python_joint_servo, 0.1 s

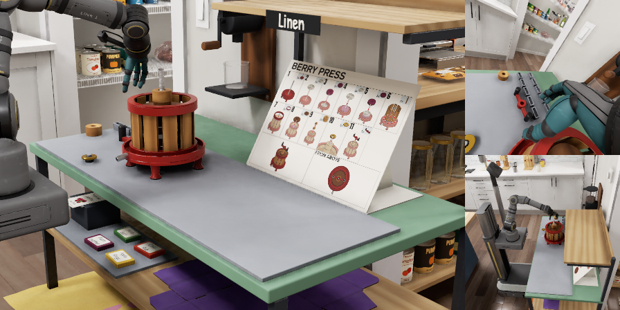R joints -69 22 -73 104 65 62 -60, 473 159 203, -17 22 -96, 79 61 -1, 62, tips 12 1 105, 17 76 106, 3 76 105. Torso joints 494. Base. Camera -350 -1388 558, 57 77 -30, 80 -60 0
arm.servo_j([-1.200, 0.384, -1.276, 1.815, 1.129, 1.079, -1.055])
arm.gripper.move(0.062)
arm.move_thumb(0.012, 0.001, 0.105)
arm.move_index(0.017, 0.076, 0.106)
arm.move_middle(0.003, 0.076, 0.105)
torso.move(0.494)
base.move(0.000, 0.000, 0.000)

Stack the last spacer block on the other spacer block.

arm.servo_j([-1.222, 0.494, -1.162, 1.795, 1.251, 1.007, -1.045])
arm.move_thumb(0.012, 0.002, 0.105)
arm.move_middle(0.003, 0.077, 0.105)
